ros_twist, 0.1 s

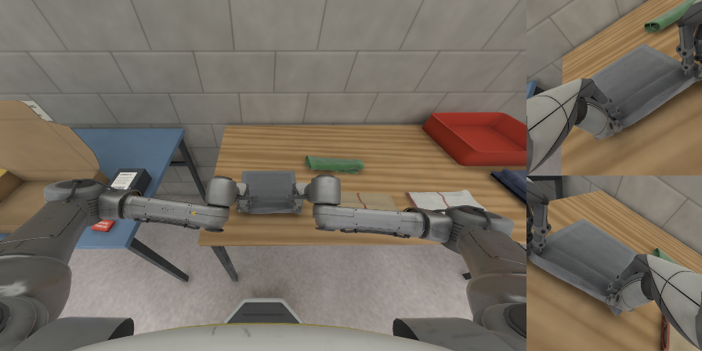R 497 -120 45, -14 13 -98, 99 5 -13, 0, tips 17 42 135, 25 55 136, 6 59 135, -11 51 131. L 495 66 43, -13 -14 -98, -99 5 13, 1, tips 17 -39 135, 25 -54 136, 8 -58 135, -12 -52 131. Base. Head 0 49. Camera 133 0 643, 66 0 -75, 0 -100 0

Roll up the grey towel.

right_twist: {linear: {x: 0.024, y: -0.002, z: 0.019}, angular: {x: -0.03, y: 0.46, z: 0.07}}
right_gripper: {position: 0.000}
right_thumb: {thumb_x: 0.000, thumb_y: 0.000, thumb_z: 0.000}
right_index: {index_x: 0.000, index_y: 0.000, index_z: 0.000}
right_middle: {middle_x: 0.000, middle_y: 0.000, middle_z: 0.000}
right_ring: {ring_x: 0.000, ring_y: 0.000, ring_z: 0.000}
left_twist: {linear: {x: 0.020, y: -0.002, z: 0.023}, angular: {x: 0.06, y: 0.50, z: -0.07}}
left_gripper: {position: 0.000}
left_thumb: {thumb_x: 0.000, thumb_y: 0.000, thumb_z: 0.000}
left_index: {index_x: 0.000, index_y: 0.000, index_z: 0.000}
left_middle: {middle_x: 0.000, middle_y: 0.000, middle_z: 0.000}
left_ring: {ring_x: 0.000, ring_y: 0.000, ring_z: 0.000}
cmd_vel: {linear: {x: 0.000, y: 0.000}, angular: {z: 0.00}}
head: {pan: 0.00, tilt: 0.00}
